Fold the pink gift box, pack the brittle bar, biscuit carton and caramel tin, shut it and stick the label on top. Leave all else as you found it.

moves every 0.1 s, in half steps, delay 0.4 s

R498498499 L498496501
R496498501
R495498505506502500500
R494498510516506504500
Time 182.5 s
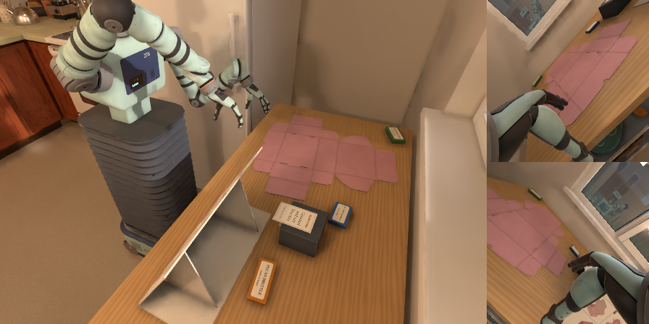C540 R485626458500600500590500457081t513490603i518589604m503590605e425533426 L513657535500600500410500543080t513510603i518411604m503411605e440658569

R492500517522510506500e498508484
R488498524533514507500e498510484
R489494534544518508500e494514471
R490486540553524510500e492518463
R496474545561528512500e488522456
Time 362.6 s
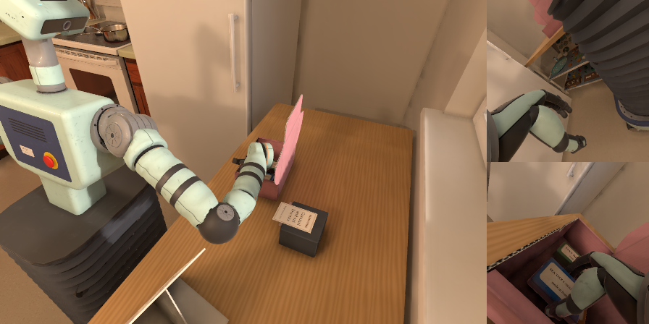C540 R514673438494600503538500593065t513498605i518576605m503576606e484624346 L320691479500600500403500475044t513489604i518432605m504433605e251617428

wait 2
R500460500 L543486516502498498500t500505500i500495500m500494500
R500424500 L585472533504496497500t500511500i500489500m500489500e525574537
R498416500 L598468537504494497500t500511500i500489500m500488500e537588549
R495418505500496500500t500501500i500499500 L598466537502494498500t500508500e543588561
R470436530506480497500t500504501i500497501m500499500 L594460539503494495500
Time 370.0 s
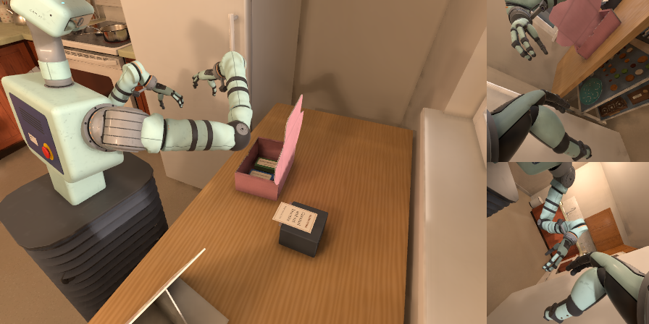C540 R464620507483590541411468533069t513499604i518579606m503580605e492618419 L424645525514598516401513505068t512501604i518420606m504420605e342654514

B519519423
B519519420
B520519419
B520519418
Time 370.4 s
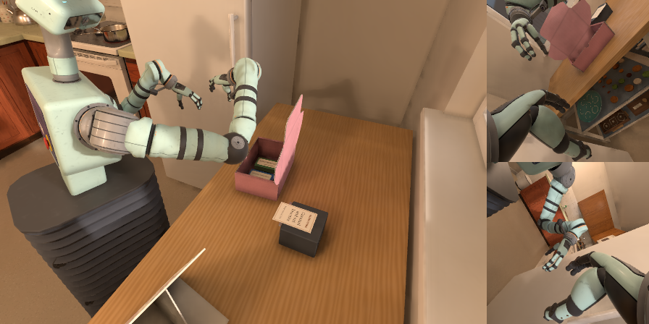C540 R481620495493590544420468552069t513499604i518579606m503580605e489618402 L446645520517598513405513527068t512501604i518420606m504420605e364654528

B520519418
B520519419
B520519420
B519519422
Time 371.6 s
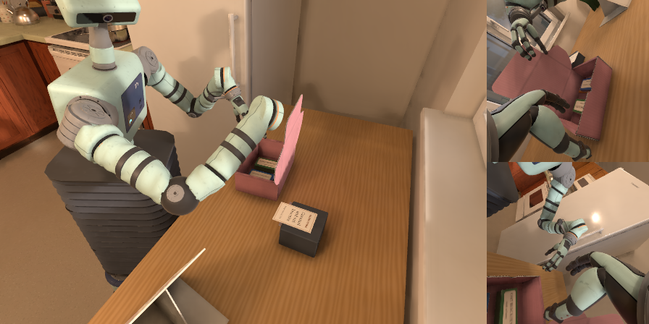C540 R512620435523590538474468591069t513499604i518579606m503580605e457618359 L503645477521598498446513583068t512501604i518420606m504420605e446654536

B508509464
B507507471
B506506477
B504504484
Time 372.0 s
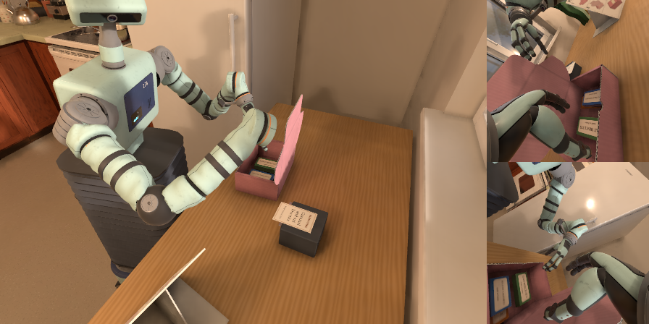C540 R513620420529590534488468594069t513499604i518579606m503580605e447618354 L510645463521598495459513590068t512501604i518420606m504420605e463654530

B502502492
hold
hold
E502501
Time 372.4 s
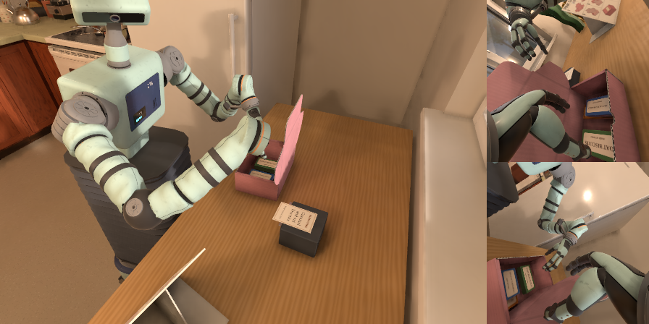C540 R513620412531590532495468595069t513499604i518579606m503580605e442618352 L513645456520598494466513593068t512501604i518420606m504420605e471654526

E516501
E543501
E577502
E607503
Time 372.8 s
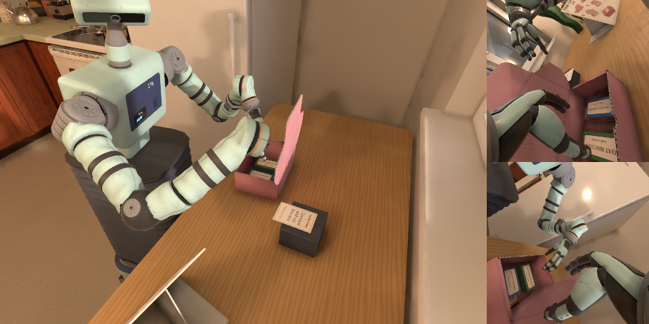C540 R512620412531590531496468595069t513499604i518579606m503580605e442618352 L513645455520598494466513593068t512501604i518420606m504420605e471654526

E629504
E639504
E637504
E621503
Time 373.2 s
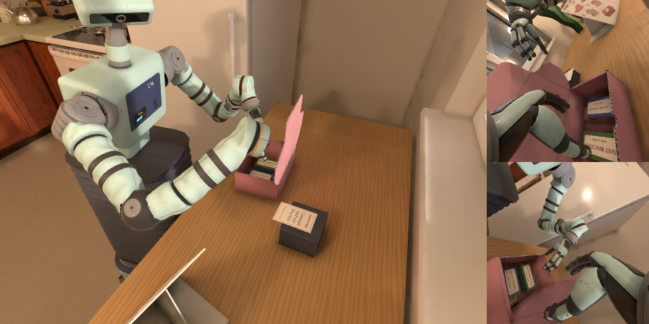C540 R512620412531590531496468595069t513499604i518579606m503580605e442618352 L513645455520598494466513593068t512501604i518420606m504420605e471654526

E594502
E559501
hold
hold
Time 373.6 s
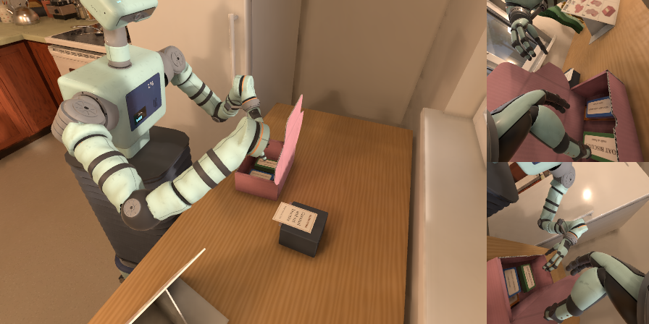C540 R512620412531590531496468595069t513499604i518579606m503580605e442618352 L513645455520598494466513593068t512501604i518420606m504420605e471654526

hold
hold
hold
hold
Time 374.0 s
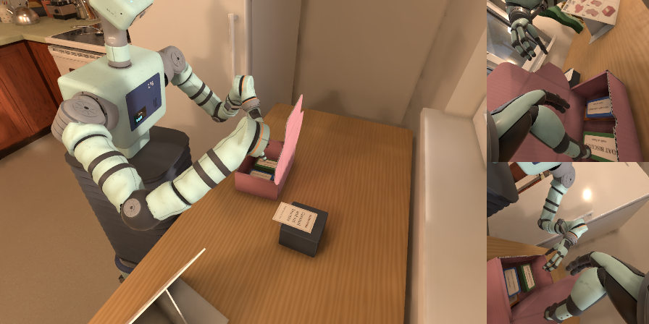C540 R512620412531590531496468595069t513499604i518579606m503580605e442618352 L513645455520598494466513593068t512501604i518420606m504420605e471654526

R532496497500498500500 L521482513496520498500
R562496491 L541464526492542496500
R548496496 L551460532490548494500e537466516
L551460532488548495500e536466506
L547458528488548495500e540458504
R494494498500500498500 L547458528490548494500e546450502
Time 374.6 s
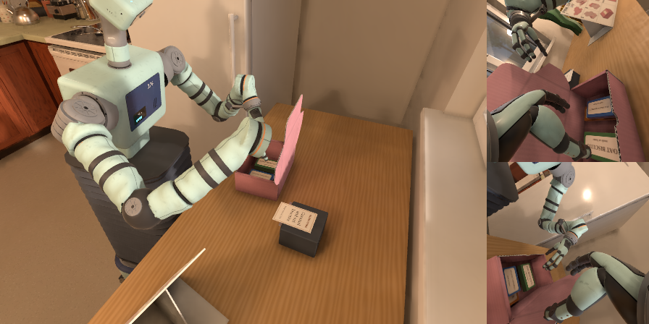C540 R517620411531590532495468595069t513499604i518579606m503580605e446615355 L516643457520597490477515596068t512501604i518420606m504420605e475651529

L547458528490548494500e548444496
L549460528490548494500e550436492
L551460528490548494500e552426488
L549460528490548494500e551418482
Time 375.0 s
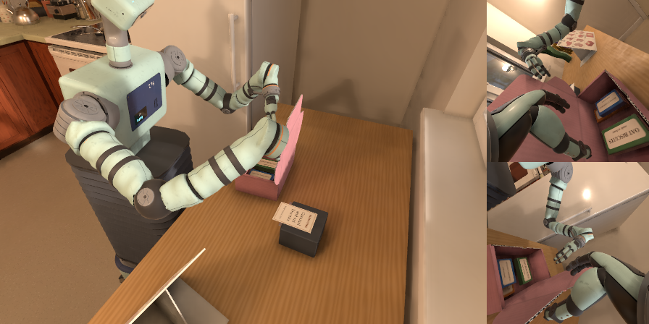C540 R522620411531590532495468595069t513499604i518579606m503580605e448615356 L528634463517595474515523596068t512501604i518420606m504420605e483642531

L549458528490548494500
R498500500t500501500m500499500 L545462524492542494500t500499500
R504516498500504500500 L531492513496520496500m500501500
R508532496500508498500 L516524501500500498500
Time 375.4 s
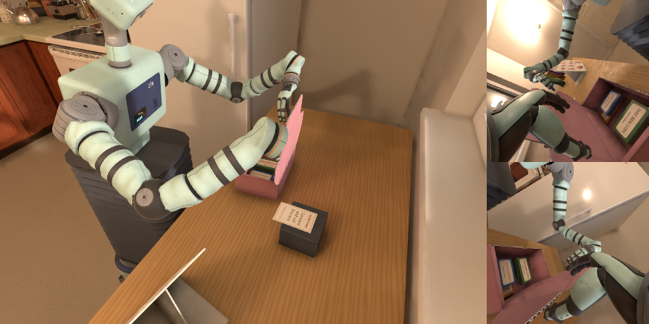C540 R522620411531590532494468595069t513499604i518579606m503580605e448615356 L539626469508592461550530581068t512501604i518420606m504420605e494626529

R510538496500508498500 L510540496500492498500
R510536496500508500500 L510538494500490498500
R506520498500506500500 L504520496
R500504500 L498504498
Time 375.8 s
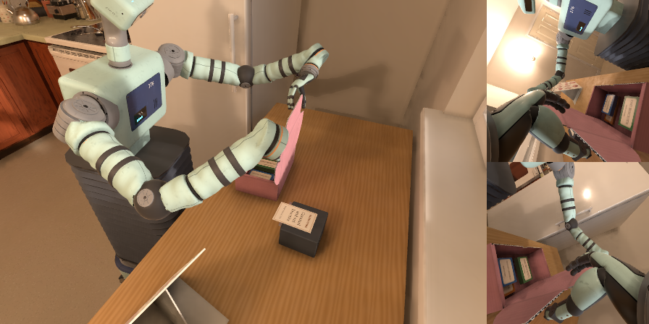C540 R523622411532590531496468595068t513499604i518579606m503579605e447617357 L548622473501589455568533565068t512501604i518420606m504420605e500614525

hold
hold
hold
hold
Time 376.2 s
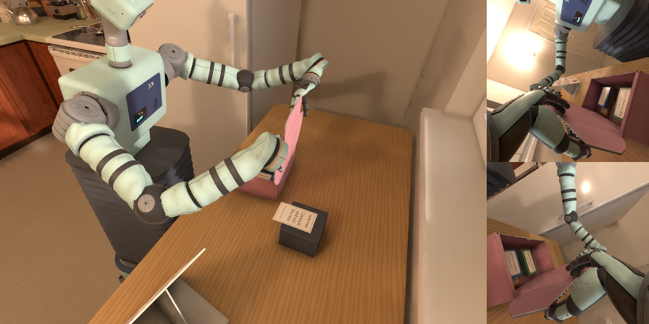C540 R525629410534589530501468595067t513499604i518579606m503579605e446620358 L550629472503589455565532568067t512500604i518420606m504421605e499617523

R496496498 L496496498
hold
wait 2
R496496502500520498500t500501500i500499500m500499500 L492496500500480500500t500499500i500501500m500501500
R492498504500540498500t500502500i500498500m500498500 L488496503498460500500t500498500i500502500m500502500
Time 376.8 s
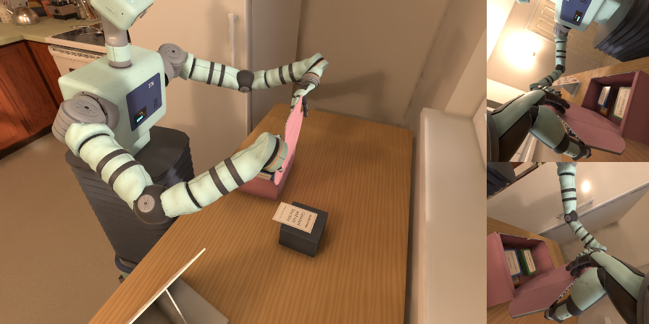C540 R525629410534589530501468595067t513499604i518579606m503579605e446620357 L550629472504589455565532569067t512500604i518420606m504421605e499617523

R486496505502546498500t500506501 L484496505496454498500t501494500i500503500e465570522
R484496507502546498500t501514501i500493501m500495500 L482496505498454500500t501485501i500509501m500505500e463566514
R484498509502546500500t502523499i500487500m499491499 L482498501498454502500t502474498i499516500m499510499e463556514
R484498511504546502500t503530496i499482499m499488499 L482498499498454502500t503471496i499519499m499512499e462550512
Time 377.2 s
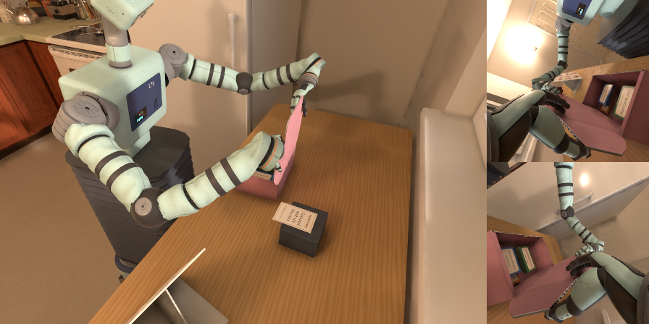C540 R524629410538589524515468594066t512500604i518579606m504579605e442622355 L549629472510589456554532577066t512500604i518421606m504421605e496624527

R487498515506546502500t503529493i499481497m499487498 L482498499498454504500t503481496e464546508
R489498515506546502500t502516496i500488498m500492500e499520512 L482498497496454506500t502494499i500504499m500504500e466540503
R491496514506546502500t502502499i500499499m500497500e505524520 L482496497496454506500t501503501i500496500m500500501e470536499
R491496516506546502500t501486503i501511502m500502501e511522526 L482496495496454506500t501513502i501489501m500498501e472532495
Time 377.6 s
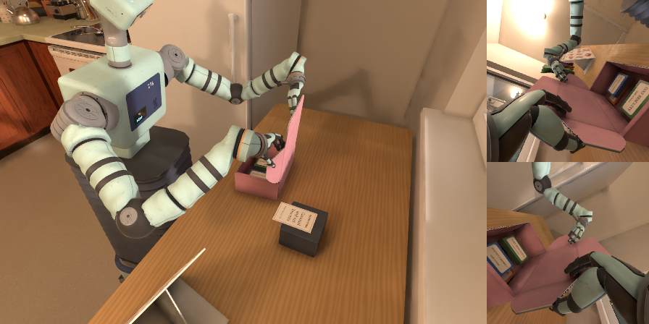C540 R521629411544589510547467582038t512519604i518566606m504571605e436625350 L546629473525589461524533591034t512479604i517436606m504429604e487637531

R491496516508546502500t501478503i501517502m499504501e517522531 L484496493496456508500t501518501i501487500m499496500e476528491
R493498514506542502500t502496502i500499501m499498500e520522535 L484498493496460506500t502500501i501504500m499502500
R493500512498522502500t502505501i500494500m499495500 L486500495500480500500t502495500i500505500m499505500
R494504510490500500500t502508500i500494500 L488504497506502494500t502494500i500505500m499505500
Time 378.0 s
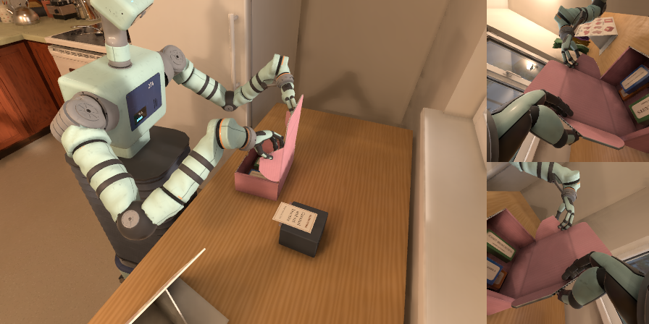C540 R520629414545589499572464559025t511526603i517559604m504568605e437629354 L543629472533589470489536593031t511478604i517437605m505431605e480645532

R494506508484490499500t502508500i500494500m500495500 L490504496510510490500t502494500i500505500m500505500
R492504508484488499500t502507499i500493499m500495500 L488504497511512487500i500506500m500505500
R492502508484488499500i500493499m500495500 L488504497511514487500m500505500
R492504508484488499500t501500500i500493500m500495500 L488504497510514490500t502501500i500506500m500505500
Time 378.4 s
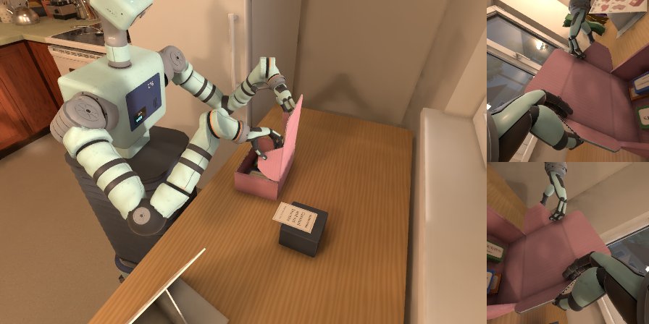C540 R518629417544589491581465547031t511519605i518560606m503565605e439631358 L540629471538589476474535590034t511483604i518437606m504434605e477649531

R492504508486488501500t501499500m500495500 L488504497510512490500i500506500m500505500
R492504510486488501500i500495500m500495500 L488504499509512488500i500506500m500505500
R494504510484488499500i500494500m500495500 L488504499509512488500i500506500m500505500
R492504508484486499500i500494500m500495500 L488504497512512489500t501499500i500506500m500505500
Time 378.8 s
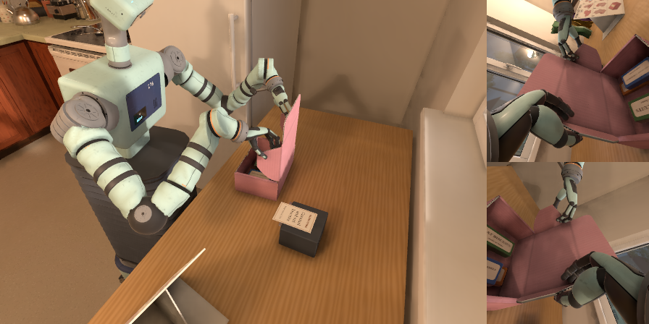C540 R517631418546587484576471558021t511523605i518553605m503560605e440630357 L538631471543588479486530595026t511481605i518444606m504440605e476649532

R492504508486486499500i500494500m500495500 L488504497512512489500i500506500m500505500
R492504508486488499500i500495500m500495500 L488502499510512490500i500507500m500505500
R492504508486488499500m500495500 L488504499509512488500i500506499m500505500
R492504508486488499500m500495500 L488504497509512488500m500505500
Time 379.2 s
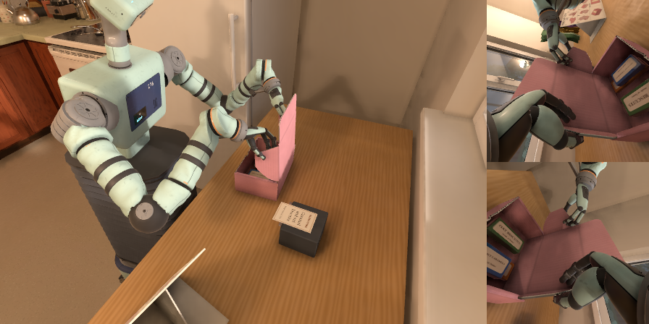C540 R516632420548585478569478569018t511520605i518547606m503554605e441628357 L536632470549585482497522597022t512484605i518451606m504446605e476649533

R492504508484488499500m500495500 L488504497510512490500m500505500e496502494
R492504508484488501500m500495500 L490504498510512490500m500505500
R492504508486488501500t502511498i500495498m500498499 L488504499510512490500t501496500m500503500
R492504508486488499500t504527491i498485493m500494496 L488504499512512489500t502481496i499508497m500503498
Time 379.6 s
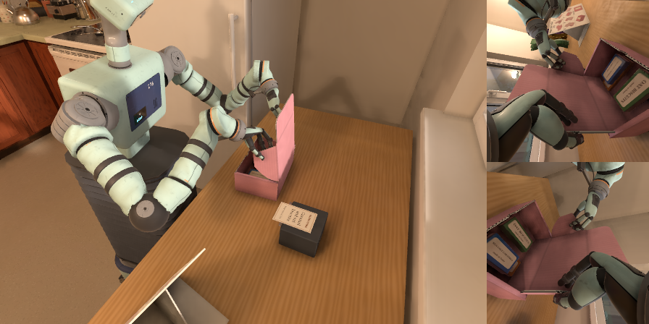C540 R515633421552582474562485577012t511519605i518540605m503548605e442626357 L534633470555582483508515599016t511484605i518458605m504452605e475649535

R492504510486488499500t506539482i497478486m501491493 L490504496511512487500t504466488i498517491m500507495
R492504508486488499500t506537480i497480486m501490494 L490504496510512490500t506459480i497523485m501510492
R494502506t507537480i496478484 L492500498504508494500t505468483i498519487m501508495
R498498504498498500500 Lt505467482i497522485m501507496
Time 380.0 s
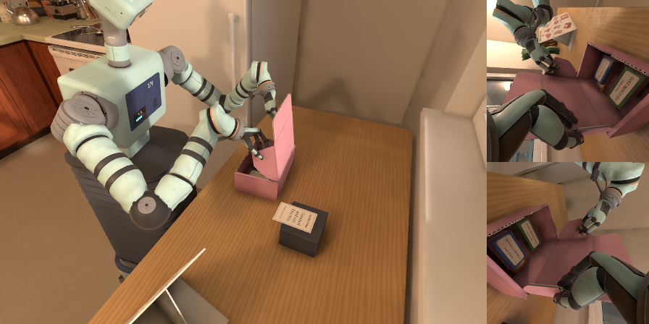C540 R514635423555578469555495584001t511525604i517535603m503543604e443624357 L532635470560578484518505598010t511481605i518460604m504457605e474650535

R498498502m501495498 L498496500500500500500m502507497
hold
hold
R498502508500512494500 L494500496496492494500
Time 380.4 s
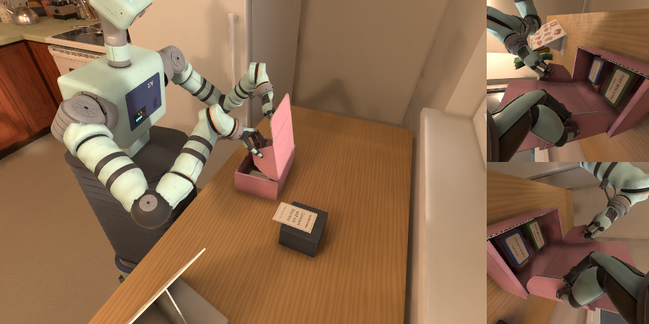C540 R513635424557576467550500587000t511527604i517535603m503538601e444623357 L531636470564575484524500597000t512472603i517463603m503461602e474650536

R495506514499522486500 L486506497493486488500
R485514515495516478500 L478514503491492480500
R476520511489504472500 L474520509489500472500e421554487
R474526509487496469500 L474522511489504468500e409554488
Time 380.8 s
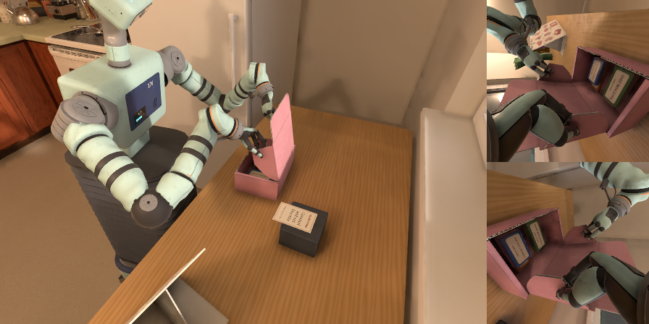C540 R513636424557574465553499585000t511527604i517535603m503538602e444624358 L531636469565574485522501598000t512473603i517464603m503462602e472651535

R474528507487496469500 L476524511489504466500e405546490
R476530507487496469500 L476528509489504466500e404538492
R478530507485496469500 L478530509491504466500e406528494
R482532507485496469500 L482530509491504466500
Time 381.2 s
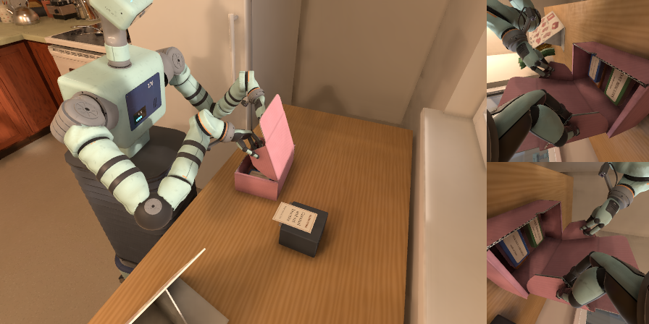C540 R509639427568559457557494582000t511527604i517535603m503538602e441632361 L527640471578559481521505598000t512473603i517464603m503462602e457662533

R484530505487496471500 L484528509491502470500e424508511
R488520503491498482500 L490518506493500480500e457502514
R496508502 L496504502498500492500e486500505
hold
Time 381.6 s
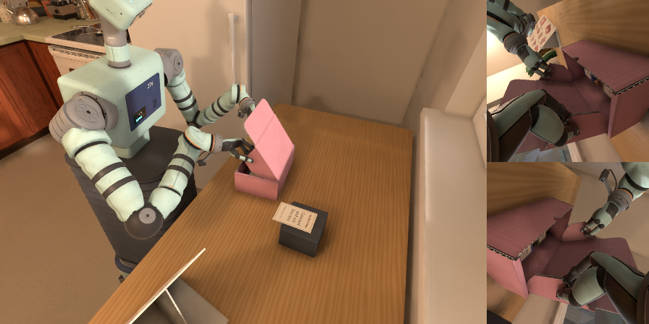C540 R505645428581537454553490584000t511527604i517535603m503538602e434639360 L523645473589536474526507596000t512473603i517464603m503462602e436668533

hold
hold
R498498502t506530486i497482488m501496497
R496498502t502511497i499494497m500499499
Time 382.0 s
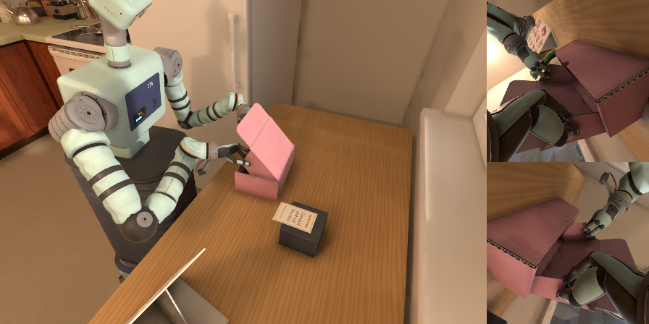C540 R503648428584528454551489585000t511527604i517535603m503538602e431641360 L522648473592528473526507596000t512473603i517464603m503462602e430668534

Rt500499500i500501500m500501500
R494498502t500499500i500501500m499501500
R474494511t500499499i500501500m499502500
R453490518t501499499i500502501m499503500
R441488523t501497499i500507501m499508501
R441488519500502500500t502494500i500518502m500513502e483526517
